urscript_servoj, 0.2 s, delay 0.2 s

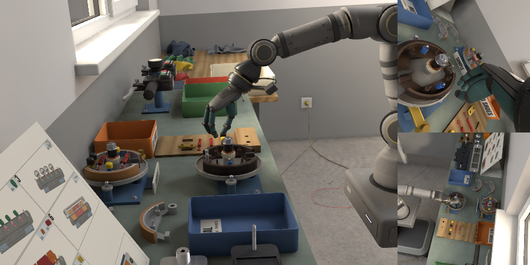R joints 36 7 41 100 5 35 -25, 534 48 96, 9 -9 -99, 92 38 4, 10, tips 13 29 103, 20 52 105, 5 51 105. Torso joints 411. Base. Camera 553 1071 463, 3 -94 -34, -100 -1 -5
servoj([0.6345, 0.1163, 0.7160, 1.7508, 0.0837, 0.6166, -0.4276])
rq_move(223)
set_thumb([0.013, 0.029, 0.103])
set_index([0.020, 0.052, 0.105])
set_middle([0.005, 0.051, 0.105])
set_torso([0.411])
set_base([0.000, 0.000, 0.0000])

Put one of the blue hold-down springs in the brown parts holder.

servoj([0.5504, 0.0252, 0.7001, 1.8345, -0.0751, 0.5874, -0.0271])
rq_move(208)
set_thumb([0.013, 0.026, 0.104])
set_index([0.020, 0.053, 0.106])
set_middle([0.005, 0.053, 0.105])
set_base([0.000, 0.000, -0.0002])
